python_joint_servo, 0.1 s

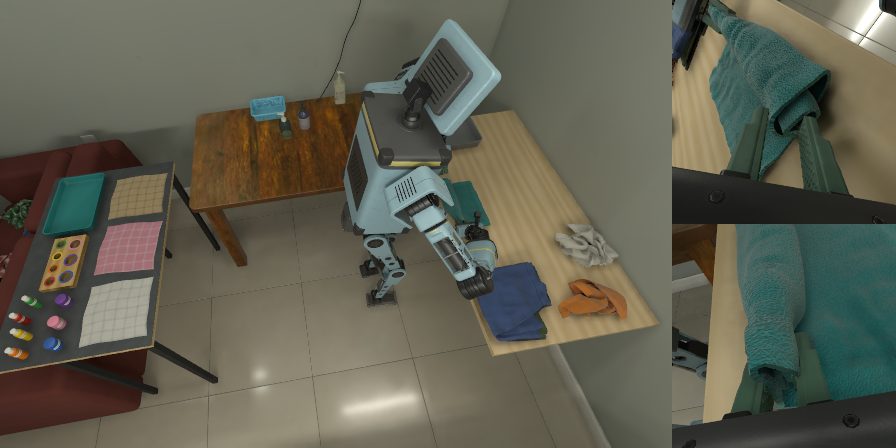R joints 51 53 -84 106 -69 28 -76, 319 -95 823, 0 84 -55, 100 0 1, 16. L joints 98 56 -141 110 9 25 147, 320 176 864, 1 -85 -52, -32 49 -81, 26. Torso joints 503. Base. Camera -337 -923 2207, 5 55 -83, 99 -15 -4
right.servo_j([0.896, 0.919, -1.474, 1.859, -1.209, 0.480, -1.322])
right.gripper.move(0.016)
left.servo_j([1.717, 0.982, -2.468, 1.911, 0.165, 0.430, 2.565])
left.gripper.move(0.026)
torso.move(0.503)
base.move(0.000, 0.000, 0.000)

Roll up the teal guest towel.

right.servo_j([0.900, 0.921, -1.476, 1.862, -1.214, 0.480, -1.319])
right.gripper.move(0.008)
left.servo_j([1.631, 1.035, -2.337, 1.910, -0.054, 0.434, 2.306])
left.gripper.move(0.033)
